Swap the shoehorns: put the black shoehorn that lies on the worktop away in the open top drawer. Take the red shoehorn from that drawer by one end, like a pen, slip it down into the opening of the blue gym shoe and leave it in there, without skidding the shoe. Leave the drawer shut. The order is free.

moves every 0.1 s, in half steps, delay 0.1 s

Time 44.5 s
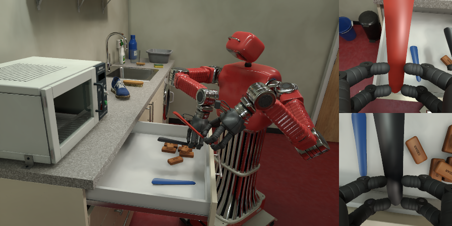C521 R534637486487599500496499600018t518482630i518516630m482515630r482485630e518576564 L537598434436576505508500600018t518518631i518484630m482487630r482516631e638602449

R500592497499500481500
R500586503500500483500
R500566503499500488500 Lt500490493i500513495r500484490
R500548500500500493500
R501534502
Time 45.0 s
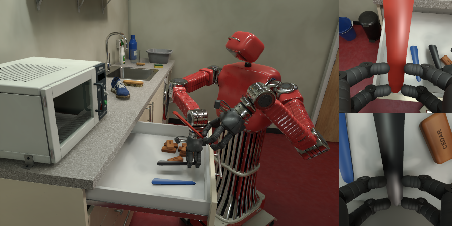C521 R534657485500600501496499600018t518482630i518516630m482515630r482485630e517589565 L537598434436576505508500600018t518518630i518484630m482487630r482516631e638602449

R501530502499500498500
R501526502
R501524502
R501514502
hold
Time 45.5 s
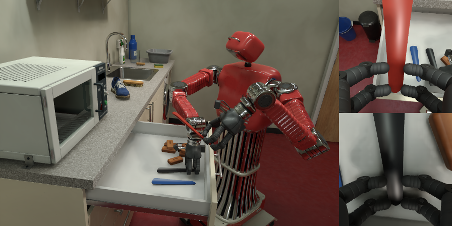C521 R534664485501600500496500600018t518482630i518516630m482515630r482485630e518593565 L537598434436576505508500600018t518518630i518484630m482486630r482516631e638602449

hold
Rt500507497i500490495m500489494r500510495
Rt500502499i500496499m500496498r500504499
Rt500499500i500500501m500501500r500499500
Ri500501500
Rt500499500
Rt500498500i500502500m500502500r500498500
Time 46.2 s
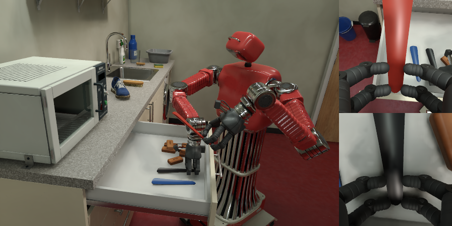C521 R534665485501600500496500600020t518481630i518517630m482516630r482485630e518593565 L537598434436576505508500600018t518518630i518484631m482486630r482516631e638602449

Rt500496500i500504500m500504500r500496500
Rt500493500i500508500m500508500r500492500
Rt500492501i500510500m500510500r500489500
Rt500495501m500508500
Rt500498500m500505500
